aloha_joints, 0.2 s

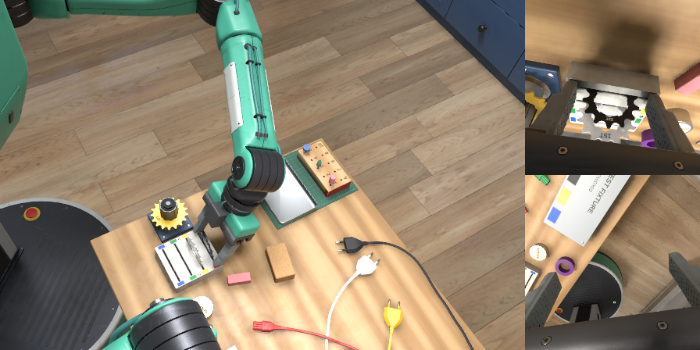R joints 91 48 -65 91 -89 115 -137, 614 -322 275, 0 0 -100, 0 -100 0, 110. L joints 88 24 -100 90 113 -71 -75, 543 1 39, -32 -31 -90, 71 -71 -1, 70. Torso joints 556. Camera 692 -464 1019, -8 55 -83, 97 25 7
[1.528, 0.414, -1.737, 1.574, 1.979, -1.241, -1.302, 0.64, 1.580, 0.837, -1.134, 1.585, -1.559, 2.013, -2.389, 1.00, 0.556]

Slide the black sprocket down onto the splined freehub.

[1.527, 0.412, -1.738, 1.573, 1.978, -1.241, -1.302, 0.29, 1.580, 0.836, -1.134, 1.584, -1.560, 2.013, -2.390, 1.00, 0.556]
